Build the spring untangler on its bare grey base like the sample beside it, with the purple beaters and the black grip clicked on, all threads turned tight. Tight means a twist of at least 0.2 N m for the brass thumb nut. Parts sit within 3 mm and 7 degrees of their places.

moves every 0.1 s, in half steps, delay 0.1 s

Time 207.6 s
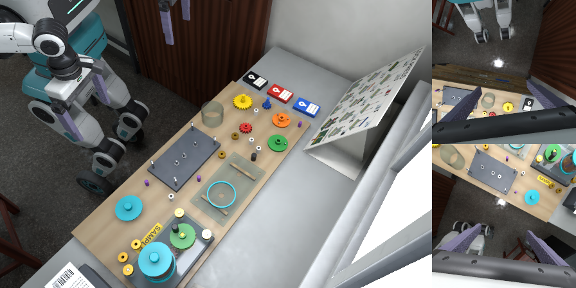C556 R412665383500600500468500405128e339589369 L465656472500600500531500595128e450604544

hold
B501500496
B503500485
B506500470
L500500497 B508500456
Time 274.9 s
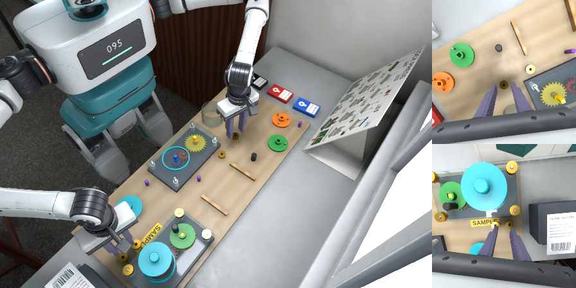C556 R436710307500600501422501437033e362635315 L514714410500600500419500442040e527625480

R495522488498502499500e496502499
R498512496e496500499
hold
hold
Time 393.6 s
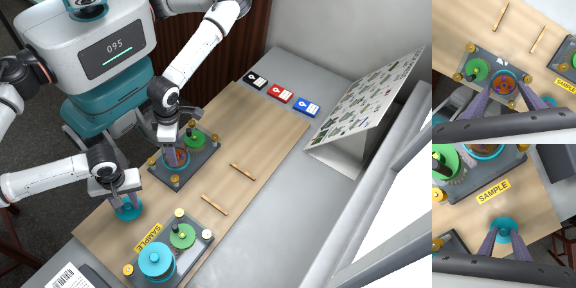C556 R432717341500600500403500474037e362645315 L466701379500600500501500400079e507607437

hold
hold
R500496500 L500498500
R500486500 L500484500
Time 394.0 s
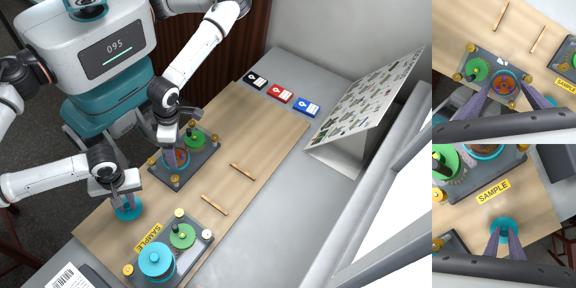C556 R432717341500600500404500474022e362645315 L466701379500600500501500400093e507607437

R502470501e500480497 L500466500
R509446511500496500500 L502440501e495468517
R520428523500490500500 L506422508500498500468e497460527
R531424538500486500500 L522426530e513464549
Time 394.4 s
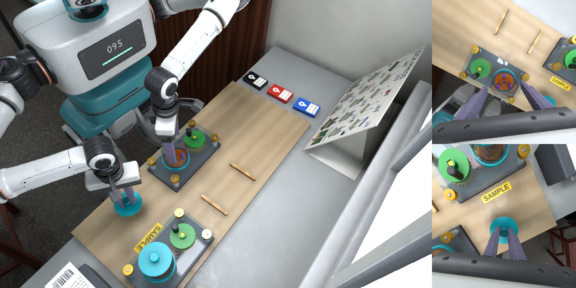C556 R434708342500600500404500472022e363641315 L466691380500600500501500400093e506603439

R541430550500482500500 L540440554e526472571
R548438558500478500500 L553454570
R552446562502476501500 L556468579
R555454565500476500500 L559478581
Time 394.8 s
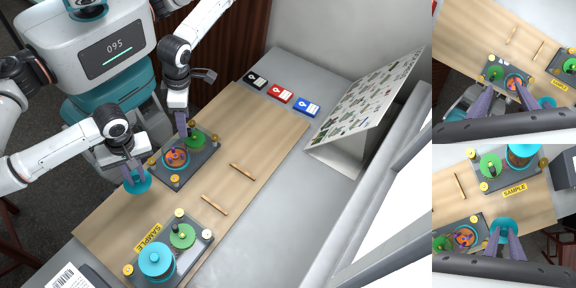C556 R443693354500600499410500457022e377635315 L476678392500600499501499400061e511597454

R558460567500474500500 L561486583
R558466570500474500500 L561492583
R558476570500474500500 L562496584
R557492569501474498500 L562498584
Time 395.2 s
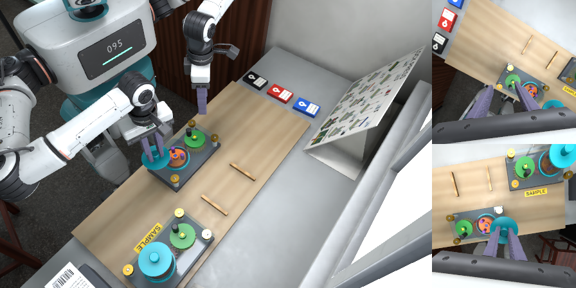C556 R456685369499600499420499440022e398630320 L489675410500600499501499400061e518599476

R551506561501476498500 L561504583e503530599
R532522539501486498500 L559510581e496534598
R514532518501494498500 L558514580e493542593
R505528504 L551520569
